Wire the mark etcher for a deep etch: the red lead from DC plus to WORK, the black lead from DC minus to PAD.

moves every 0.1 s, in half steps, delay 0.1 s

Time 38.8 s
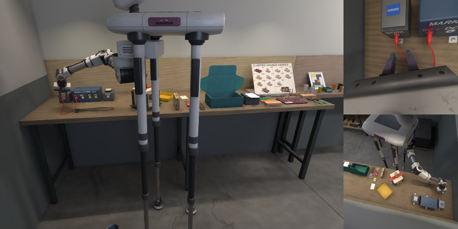C523 R286626636466584542588514545029e391547615

R546498466500460494500
R546502466500458494500
R546502466501458496500
R546502468501460496500e553480514
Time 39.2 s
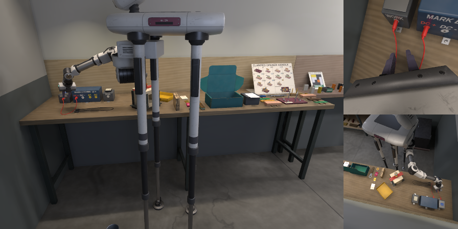C523 R294626630459585533575511566029e404543620

R549504469503460495500
R549506469503460495500
R549508469503460495500
R546510468503458495500
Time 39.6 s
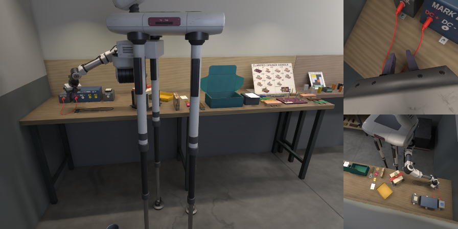C523 R304627624454586522553507584029e415540622

R544512469503458497500
R545514470503460497500
R545516470503460497500e541492503
R545520470503460497500
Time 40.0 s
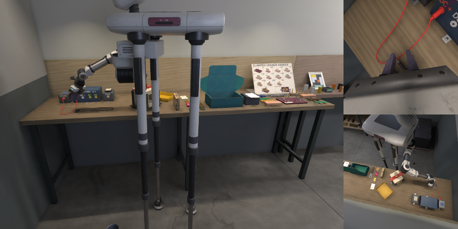C523 R315630617451587509524504597029e424539623

R542526474503460497500
R538530475503462497500
R528528482504470499500
R517524488502480499500
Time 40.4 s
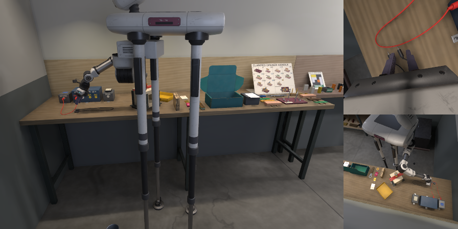C523 R322634612452587499500501600029e430541624

R509514495502490499500
hold
hold
hold
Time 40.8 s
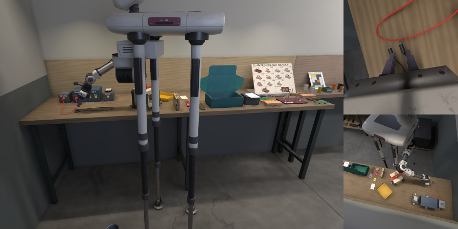C523 R323637611452588497493500600029e430542625

R490514503500498500500
R483528506
R480536504498498501500
R484534503500498500500e480520502
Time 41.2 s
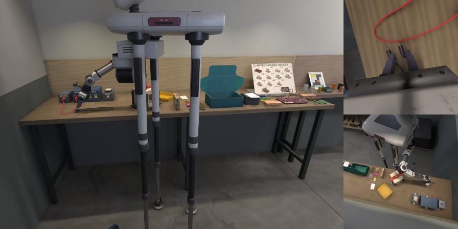C523 R321641612452588496492500600029e428547625

R488528502500498500500
R492522501
hold
R500504500
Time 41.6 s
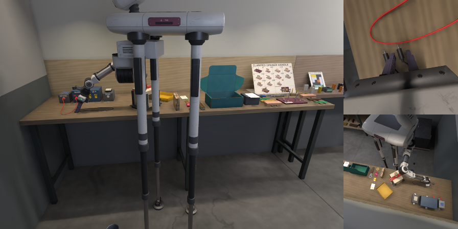C523 R319646612452588496491500600029e425549626

hold
hold
R500500500500500500471
hold
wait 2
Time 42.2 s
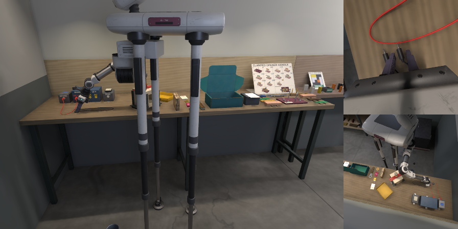C523 R319646612452588496491500600017e425549626

hold
hold
R500496500
R499476503500508500500
R497454505498516501500
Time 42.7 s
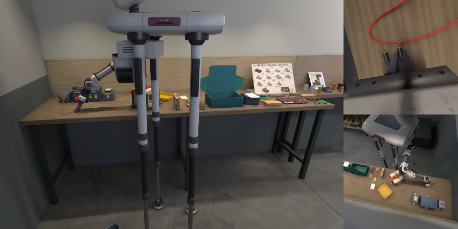C523 R319645612452588496492500600012e425548625

R499450509497526499500
R500460513496536499500e498464492
R497470516496540499500
R495472518496542501500
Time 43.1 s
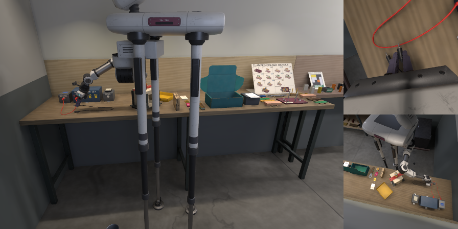C523 R319636615452588505516503599012e426542624

R495476525496542501500
R494480527496542501500
R493486530496542501500
R494490532496542501500
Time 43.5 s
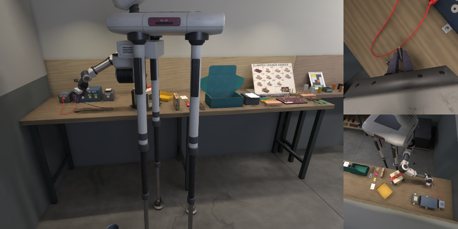C523 R318632619454588515541505591012e424540624

R494494533497540503500e485500499
R494498533497540503500
R495500535499542503500
R495502535498542501500
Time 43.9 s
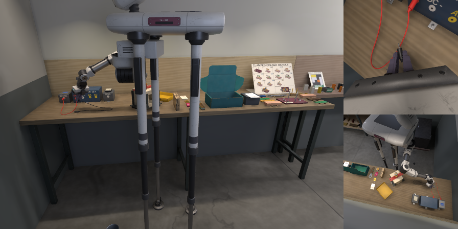C523 R317631626459587526565508575012e421541624

R493502536499542503500
R494504533497542503500
R494506533497542503500e476510497
R494506533499540503500e469510495
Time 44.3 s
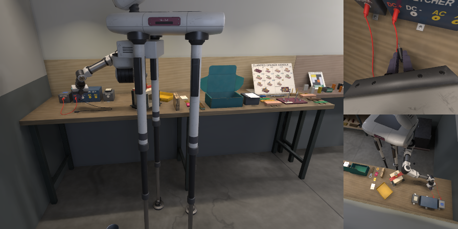C523 R315631633467587535584511552012e416544623

R494508533499540504500e469510495
R494510533499540504500
R495512537499540504500
R496516539501536502500
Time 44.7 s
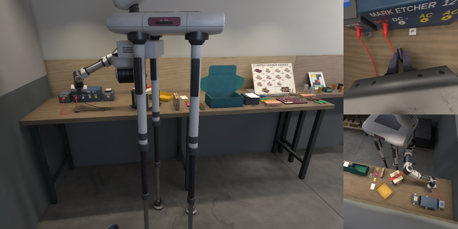C523 R314633640476587543596514526012e410547623

R495516535501522502500
R495514529
R497508518
R499502509
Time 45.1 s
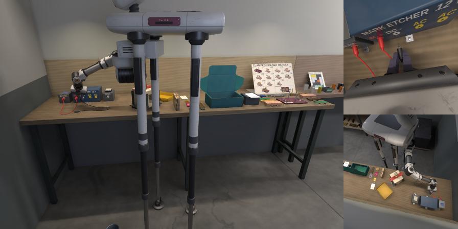C523 R313636647481587546598515513012e408550622

hold
hold
hold
R497502511500502500500
R495502525500504500500
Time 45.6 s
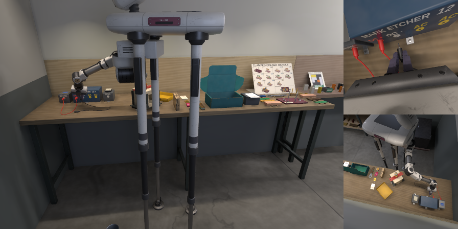C523 R313636648481587546598515513012e408551622

R494502527
R497500522
R498500520
R498500520
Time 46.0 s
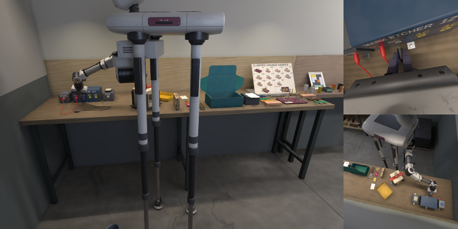C523 R312637653481587546598515512012e407552622

R499500521
R500498525
R501498527
R499498530e497498499
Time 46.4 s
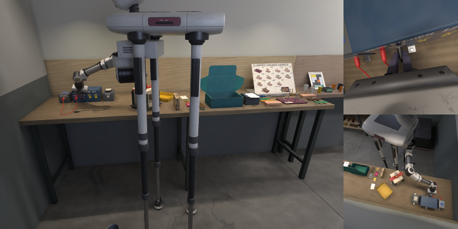C523 R312637655481587545598515512012e407553622

hold
hold
hold
R499500509
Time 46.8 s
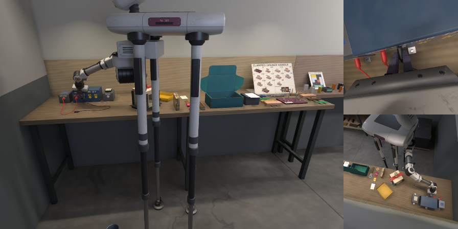C523 R312636656482588544598515512012e407553622

R499500498
R501500496
hold
hold
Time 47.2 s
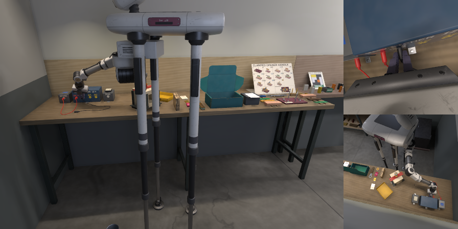C523 R312637656481587546598515512012e407552622

R502500499499500498516
hold
hold
hold
hold
